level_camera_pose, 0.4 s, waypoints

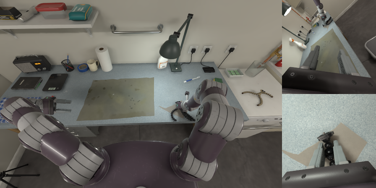R 309 820 469, -3 88 48, 100 3 2, 26. L -440 619 348, 94 32 11, -19 77 -61, 50. Camera 848, 0 81 58, 100 0 0
R577705367497588548600503502026 L390655337594532511481577439050

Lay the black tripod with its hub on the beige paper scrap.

R577706367497588548600503502000 L390655337594532512481577439050
